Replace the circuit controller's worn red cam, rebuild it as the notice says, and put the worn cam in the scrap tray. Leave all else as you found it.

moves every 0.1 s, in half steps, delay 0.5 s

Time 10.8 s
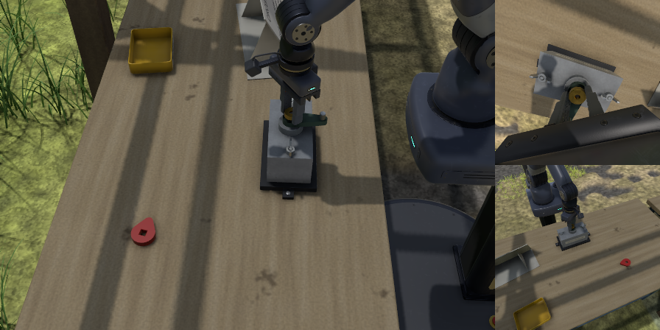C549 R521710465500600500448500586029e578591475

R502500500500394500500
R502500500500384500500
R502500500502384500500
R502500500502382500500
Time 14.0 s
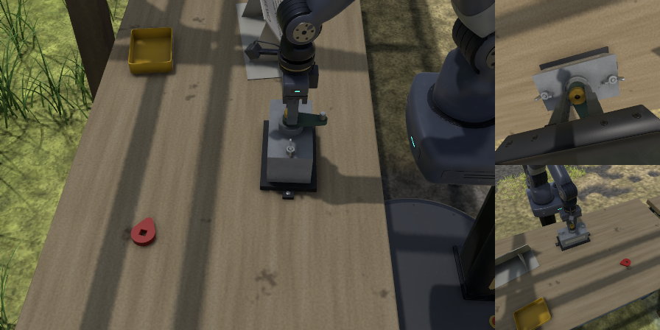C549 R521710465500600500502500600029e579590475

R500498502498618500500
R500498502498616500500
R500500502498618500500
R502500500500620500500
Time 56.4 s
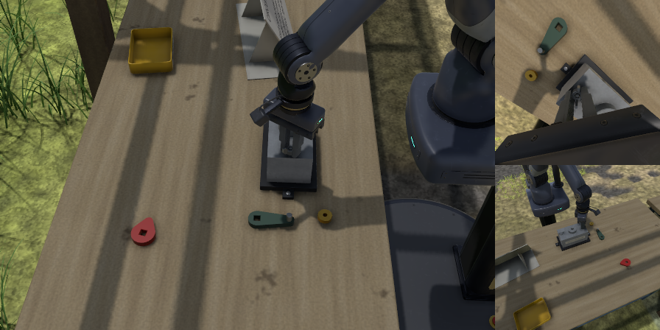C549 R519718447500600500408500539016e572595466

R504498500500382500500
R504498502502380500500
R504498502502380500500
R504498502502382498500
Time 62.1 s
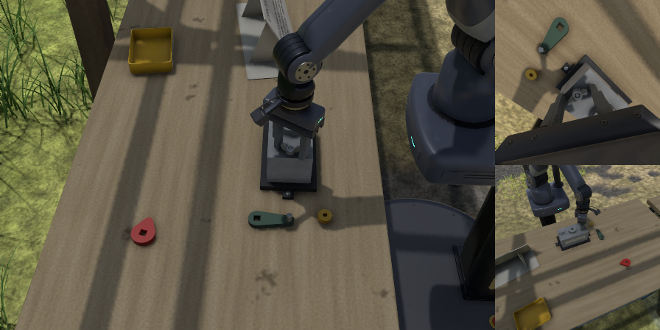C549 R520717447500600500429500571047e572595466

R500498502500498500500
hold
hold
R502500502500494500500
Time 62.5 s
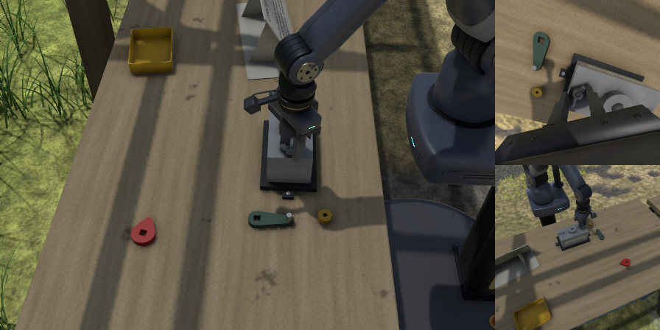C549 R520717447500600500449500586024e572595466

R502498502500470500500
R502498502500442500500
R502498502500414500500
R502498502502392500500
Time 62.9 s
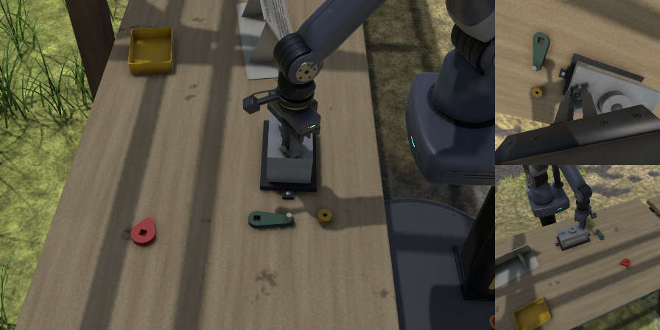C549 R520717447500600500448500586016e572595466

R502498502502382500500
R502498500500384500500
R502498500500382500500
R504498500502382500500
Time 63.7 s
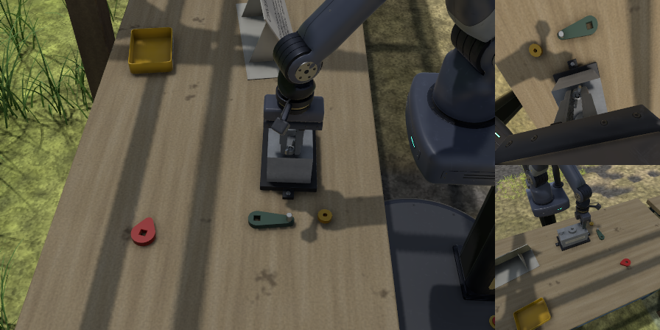C549 R519717447500600500401500484016e572595466

R504498502502380500500
R504498502502382498500
R504498502502382498500
R504498502502382500500
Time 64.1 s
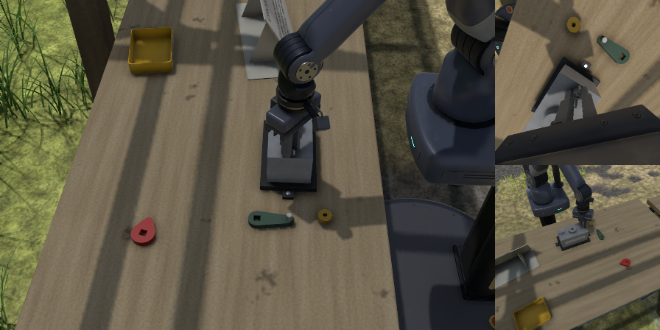C549 R519717447500600500450500414016e572595466

R504498502502382500500
R504498502502382500500
R504498502502382500500
R504498502502382500500
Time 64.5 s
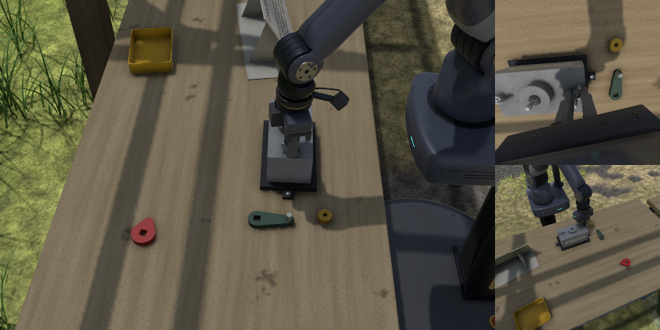C549 R519717447500600500547500412016e572595466

R504498502502380500500
R502498502502382500500
R502498502502384498500
R502498502502380498500
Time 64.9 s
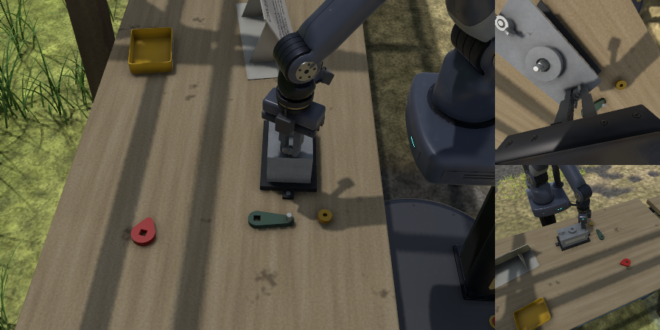C549 R519717447500600500598500480016e572595466

R502498502500384500500
R502498502500386500500
R502498502502402500500
R502498502500426500500
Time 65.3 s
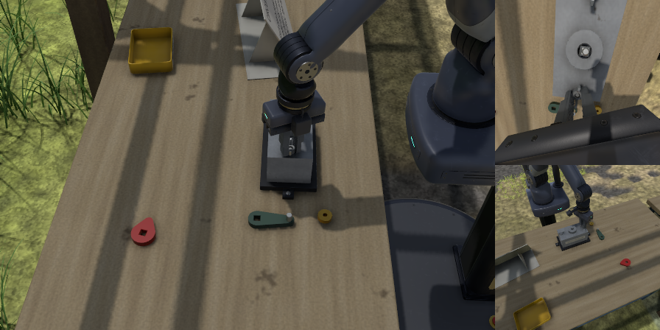C549 R519717447500600500576500565016e572595466

R502498502500460500500
R502498502500486500500
hold
hold
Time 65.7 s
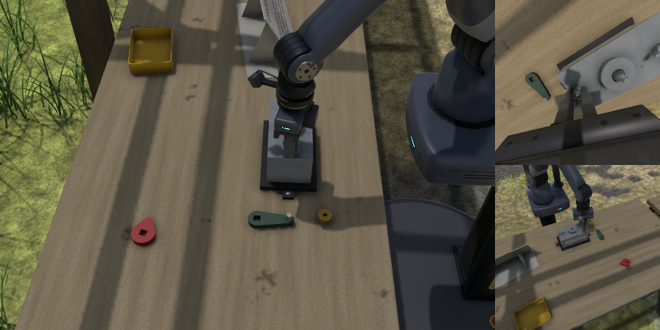C549 R519717447500600500504500600016e572595466

R502500502500504500531
R502500502500512500500
R502498502500534500500
R502498502500556500500
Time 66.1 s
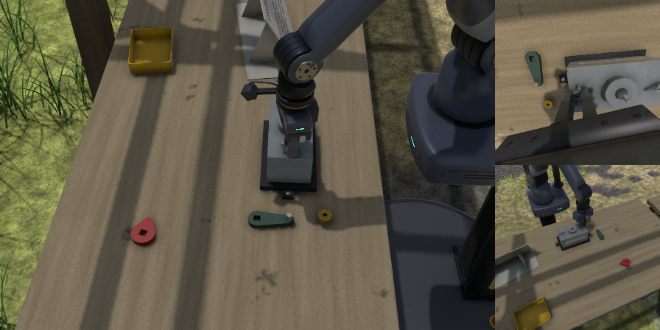C549 R519717447500600500485500599016e572595466

R500498502500586500500
R500500500498606500500
R502500500498614500500
R502498502500618500500
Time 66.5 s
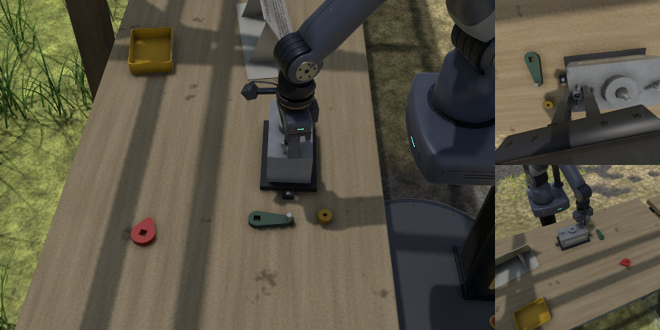C549 R520717447500600500498500600036e572595466

R502498502500620500500
R500498502498618500500
R500500502498618500500
R500500502500620500500
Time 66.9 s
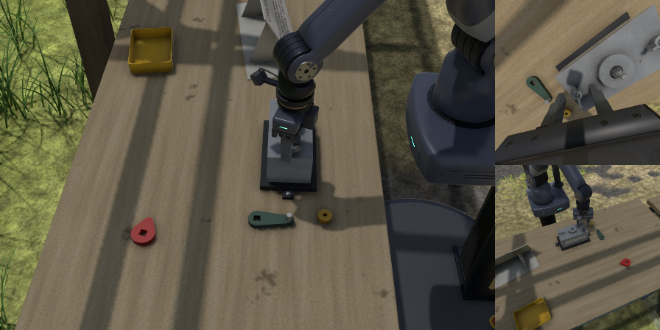C549 R520717447500600500557500582047e572595466

R502498502500618500500
R502498502500616500500
R502498502498616500500
R502500500498620502500
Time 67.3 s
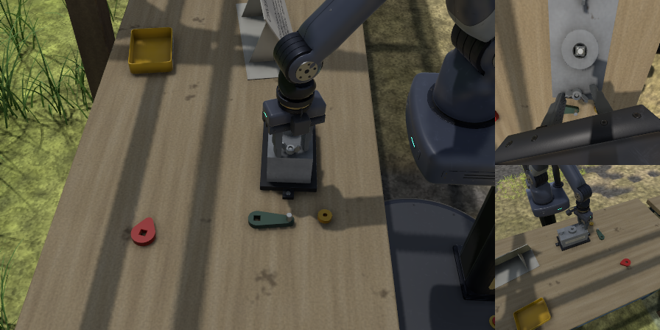C549 R520717447500600500600500496047e572595466

R502500502500618500500
R500498502498618500500
R500498502498620500500
R502498502498616500500
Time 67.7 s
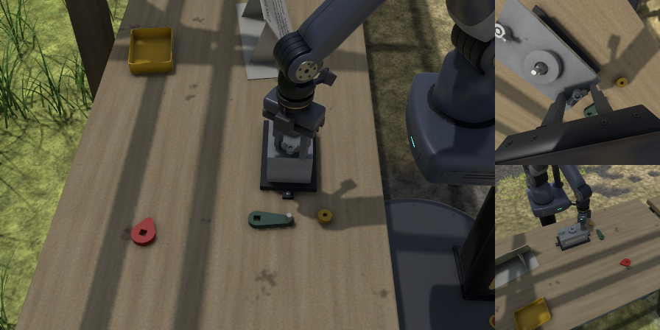C549 R520717447500600500568500426047e572595466

R500500500500618500500
R500500502500618500500
R502498502498616500500
R502498502498618502500
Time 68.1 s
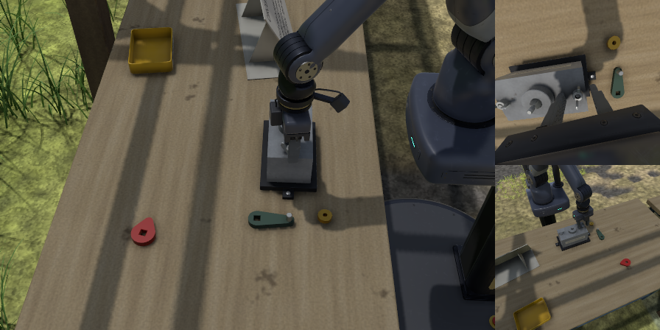C549 R520717447500600500485500401047e572595466

R502498502500616500500
R502500500498616500500
R500500502498620500500
R500498502500616500500
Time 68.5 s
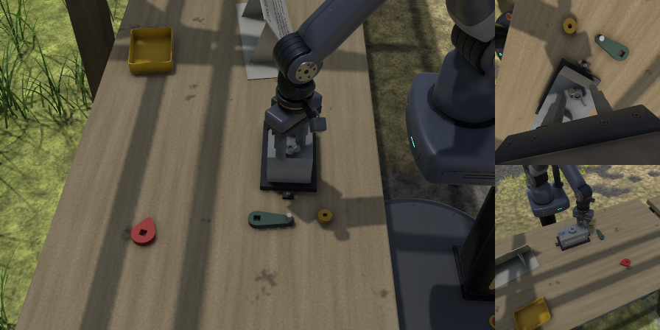C549 R520717447500600500408500460047e572595466

R500498502500594500500
R502500502500568502460
R502500502500538500460
R502498500500512500460
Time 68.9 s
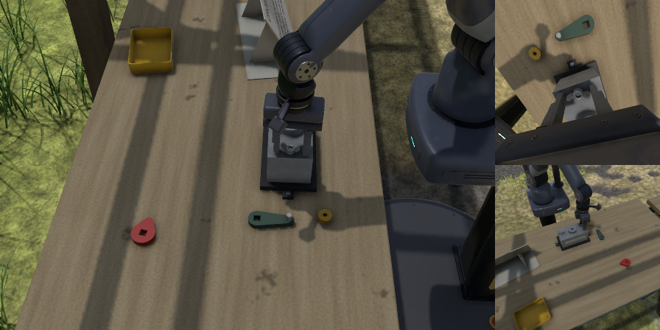C549 R520717447500600500407500536047e572595466

R500498502500502500466
hold
hold
R502500502500494500500
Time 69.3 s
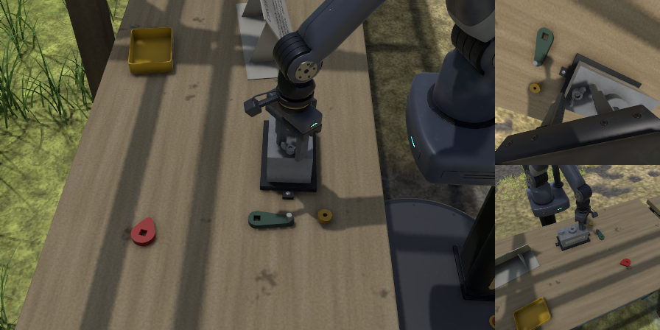C549 R520717447500600500447500585038e572595466

R502498502500470500500
R502498502500442500500
R502498502500414500500
R502498502500392500500
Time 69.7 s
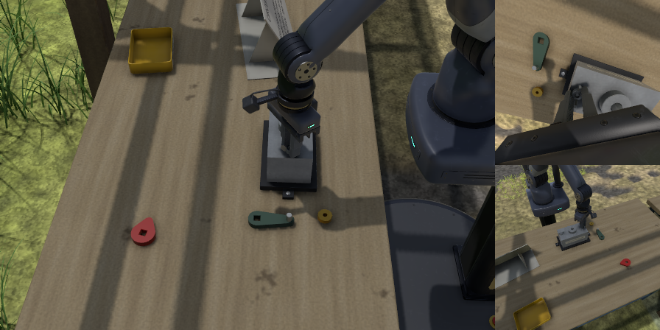C549 R520717447500600500449500586016e572595466

R502498502500386500500
R502498502502380500500
R502498502502380500500
R504498502502384500500
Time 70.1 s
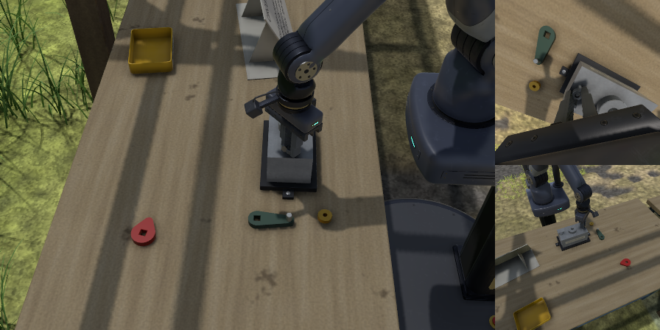C549 R519717447500600500418500558016e572595466

R504498502500380500500
R504498502500382498500
R504498502502380498500
R504498502502384500500
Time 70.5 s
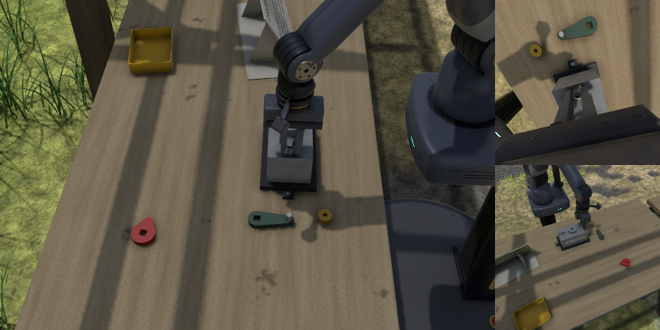C549 R519717447500600500403500474016e572595466

R504498502502382500500
R504498502502382500500
R504498502502380500500
R504498502502380500500
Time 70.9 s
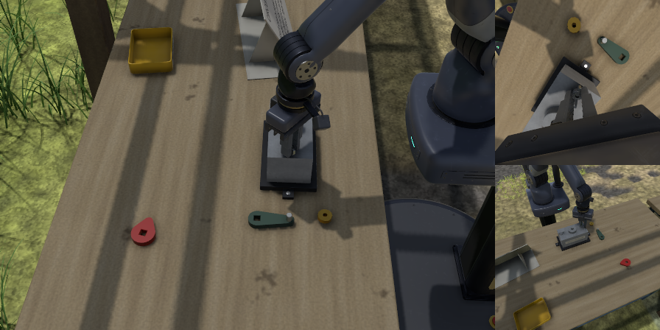C549 R519717447500600500460500408016e572595466

R504498502502380500500
R504498502502384500500
R504498502502384500500
R504498502502382500500
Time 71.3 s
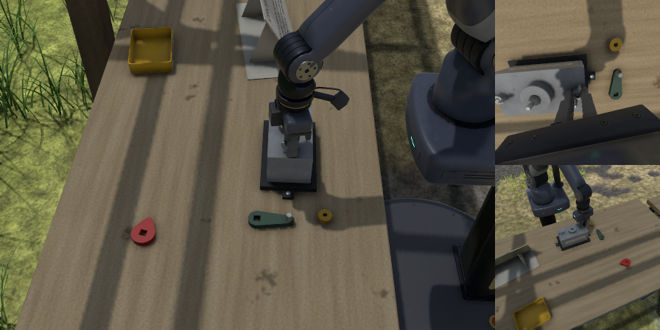C549 R519717447499600500536500407016e573595466

R504498502502380500500
R502498502502382500500
R502498502502382500500
R502498502502384500500
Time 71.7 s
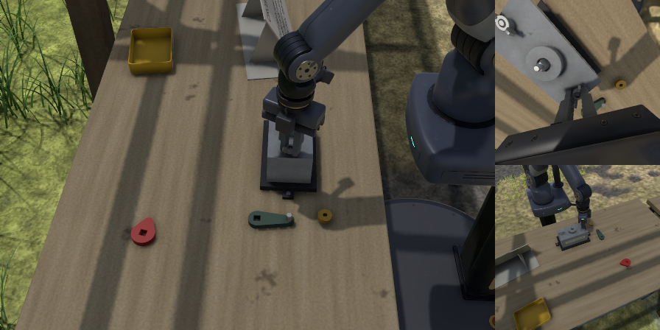C549 R519717447500600500595500469016e573595466

R502498502502384500500
R502498502502386500500
R502498502502402500500
R502498502502428500500
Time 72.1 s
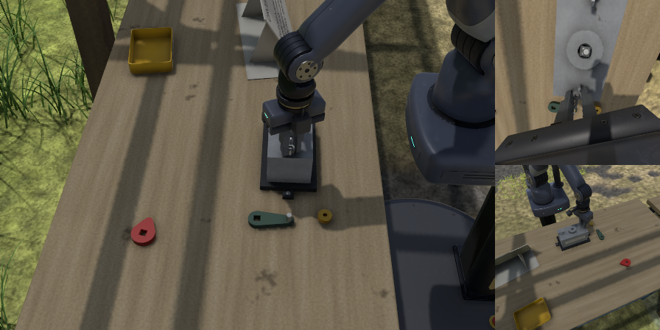C549 R519717447500600500583500556016e573595466

R502498502500458500500
R502500502500484500500
hold
hold
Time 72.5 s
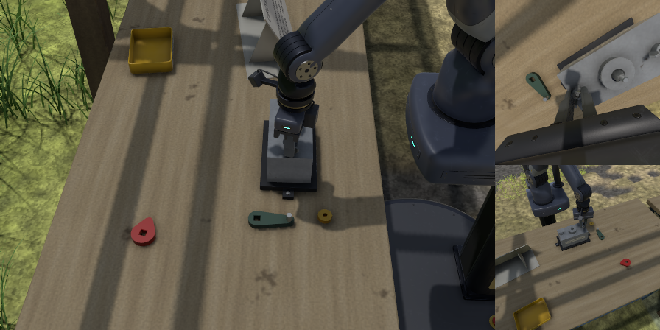C549 R519717447500600500504500600016e573595466

R502500502500524500531
R502500502500550500500
R502498502500578500500
R502498502498600500500
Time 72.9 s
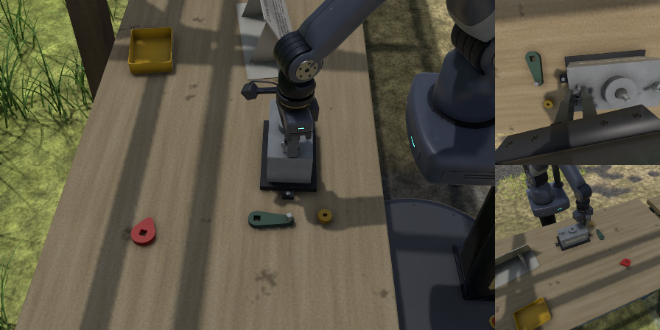C549 R519717447500600500486500599016e573595466

R500498502498608500500
R500498502498612500500
R500500500500612500500
R502500500500612500500
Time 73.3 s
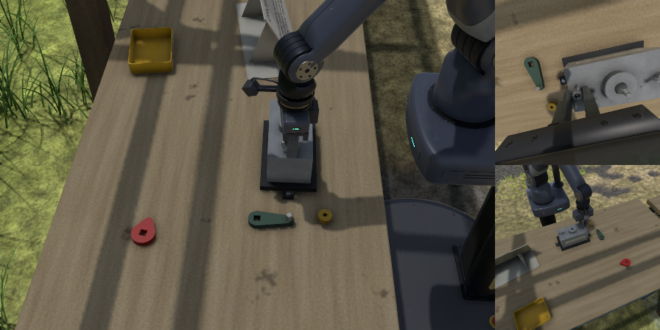C549 R520717447500600500512500599031e573595466

R502498502500612500500
R502498502498610500500
R500498502498610500500
R500500502498612500500
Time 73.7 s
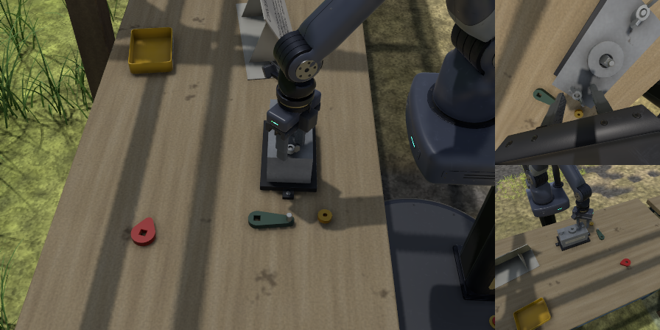C549 R520717447500600500580500560047e572595466

R502500502500610500500
R502500502500610500500
R502498500498612500500
R500498502498606500500
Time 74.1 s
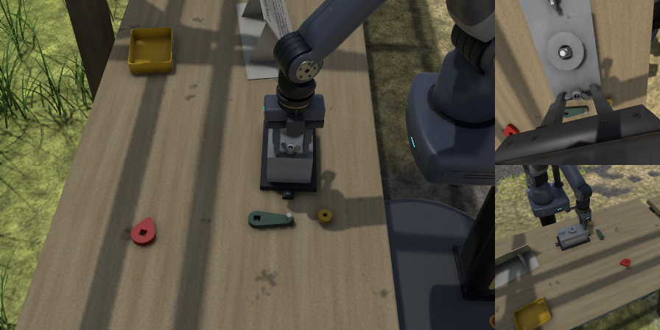C549 R520717447500600500598500479047e573595466

R500498502500590500500
R502500502500564500460
R502500502500534500460
R502498502500510500460
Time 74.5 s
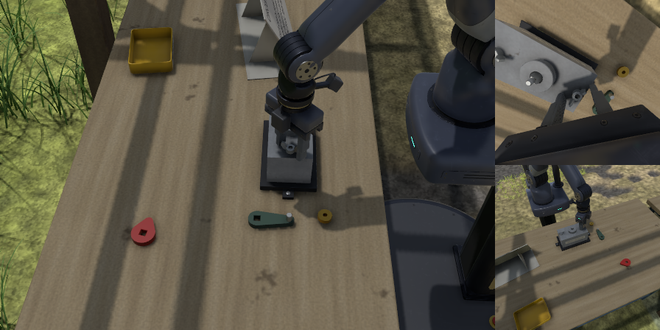C549 R520717447500600500550500414047e572595466

R500498500500502500464
hold
hold
hold
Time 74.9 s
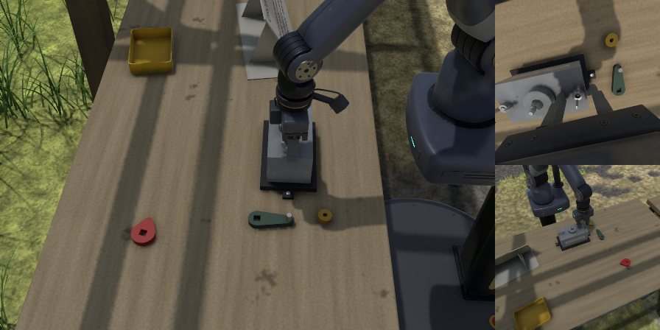C549 R520717447500600500494500400041e572595466

hold
R502500502500494502500
R502500502500474502500
R502500502500450500500
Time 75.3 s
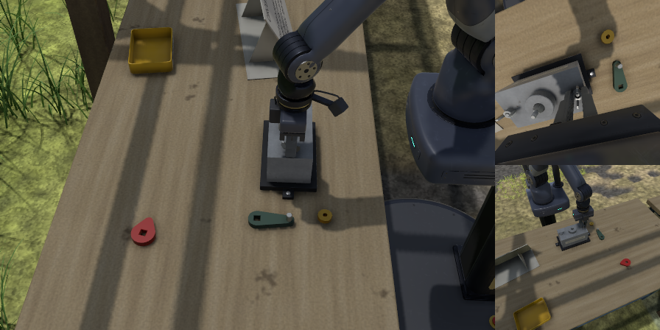C549 R520717447500600500491500400016e572595466

R502500502500420498500
R502500502502398498500
R502500502502390500500
R502498500500386500500
R502498500500384500500
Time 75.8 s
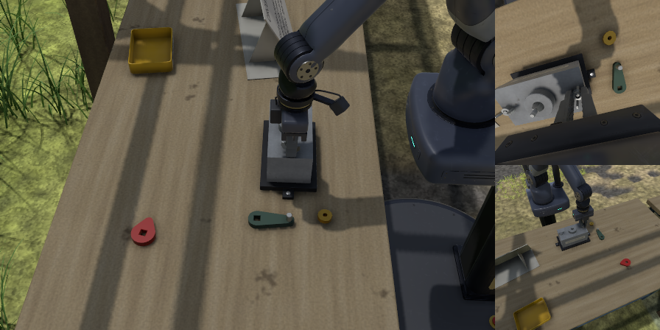C549 R520717447499600500505500400016e573595466

R502498500502382500500
R502498500502384500500
R502498500500386500500
R504498500500384500500
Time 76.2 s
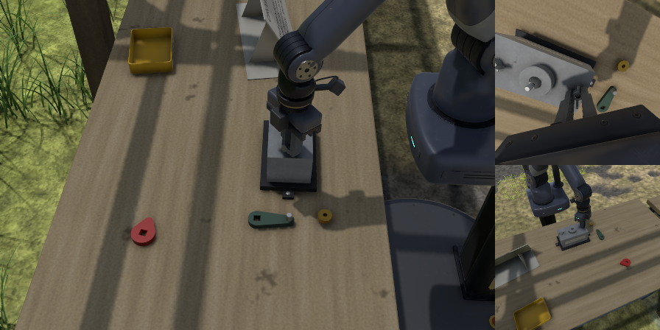C549 R520717447500600500573500431016e573595466

R504498500502388500500
R504500500502410500500
R504498500500434500500
R504496502500464498500
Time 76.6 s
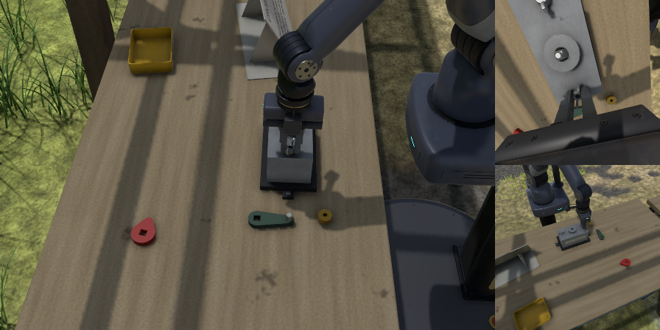C549 R519717447500600500597500523016e572595466

R504494502500488498500
hold
hold
hold
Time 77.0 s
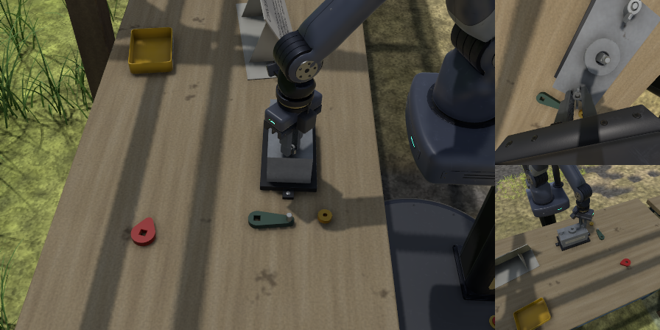C549 R519716447499600500561500580016e573595466

R504484500
R504472498500506500500
R504476481498522500500
R502490464498542500500
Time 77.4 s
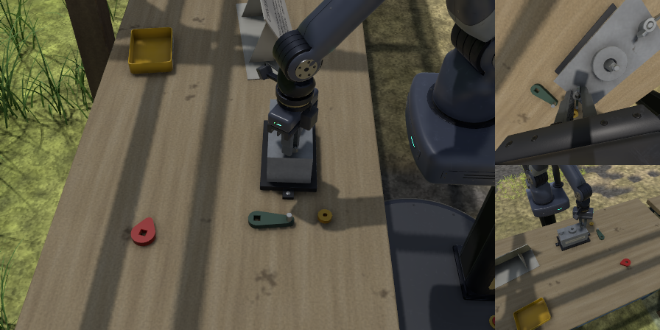C549 R519716447500600500556500583016e573594466

R500512444500566500500
R500530428500582500500
R501542417498592500500
R503546413498600502500
R501548415498598502500
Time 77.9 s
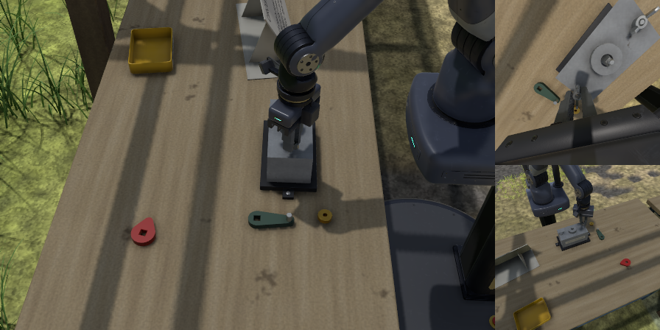C549 R520712444500600500565500576016e575593465

R501550417498598500500
R502554423496592500500
R503554431496580500500
R503554451498558500500
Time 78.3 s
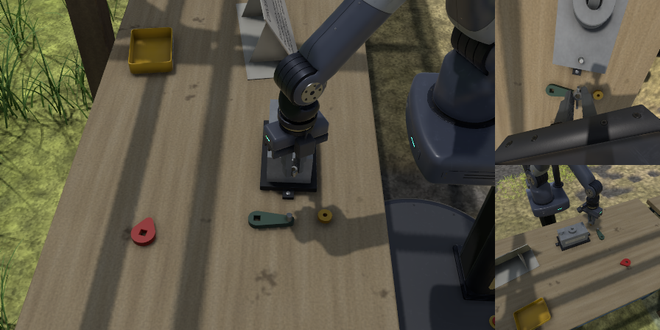C549 R520719428500600501597500523016e570600455

R501550474500534500500
R501536490498516500500
R502520500
R500506504
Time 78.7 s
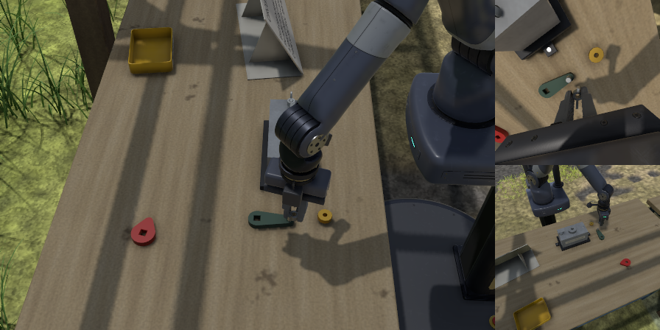C549 R520731410500600500589500455016e564610442

hold
R502504504
hold
R502504504500500500520
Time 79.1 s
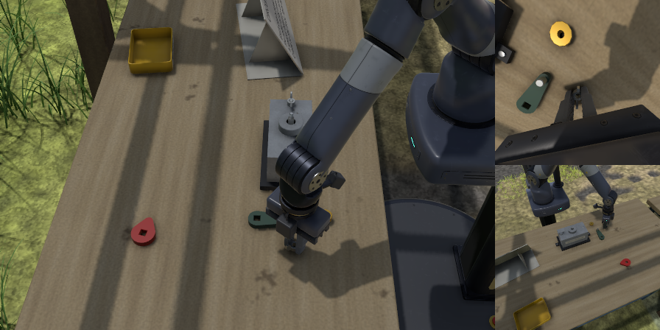C549 R520741404500600500576500435016e561615438

R502502504
R500494502
R502478502
R502456502
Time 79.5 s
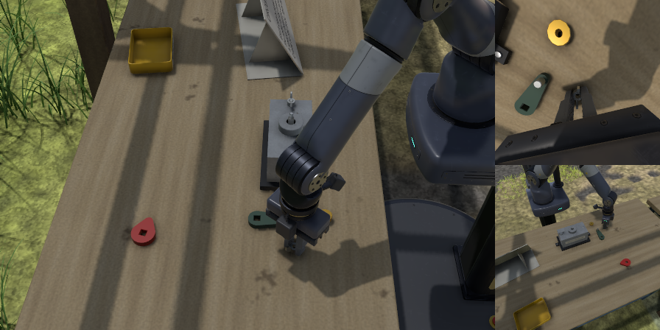C549 R520741404500600500576500435016e561615438

R501436506500504500500
R501420514500510500500
R502418534500528500500
R502422556500548500504
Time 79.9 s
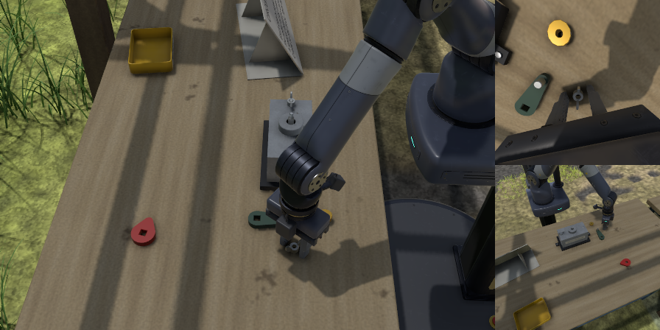C549 R520738404500600500576500435036e562614438

R504438580500570500500
R503452600500590500500
R504468612500602500500
R504478616500608500500
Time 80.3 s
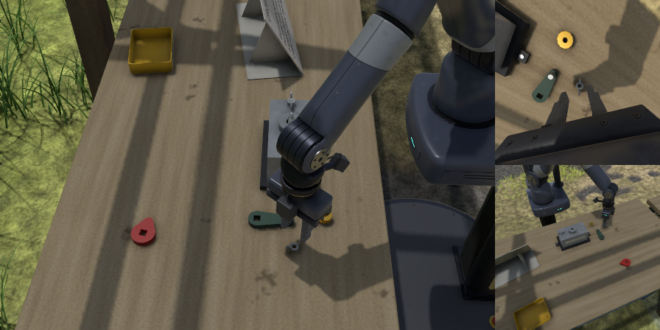C549 R520722409500600500565500424037e568605445

R504482618500608500500
R505484622500610500500
R505484620500610500500
R504484616500606500500
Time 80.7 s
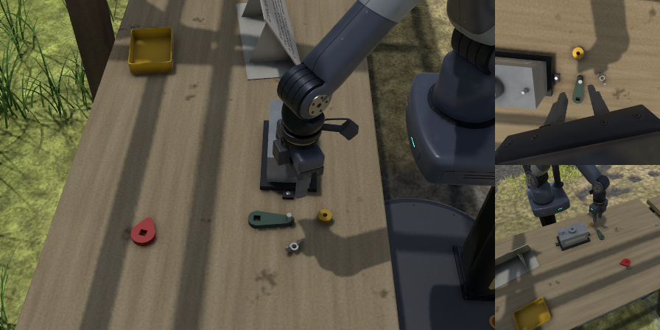C549 R521713428500600500512500401040e574596458

R504486616500604500500
R504492610500598500500
R502504594502586500500
R502518576502570500500
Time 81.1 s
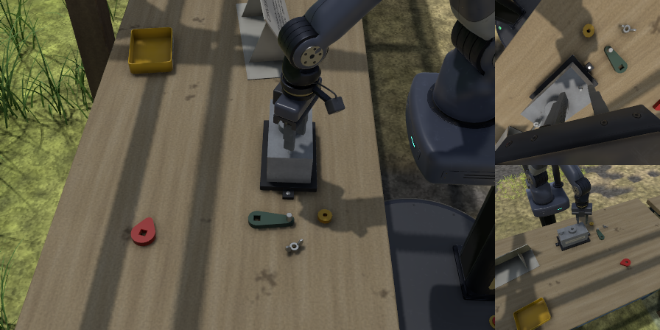C549 R521709454500600500434499424040e579591471

R500536542500540500500
R500548516
R500540502502502500500
R500524500
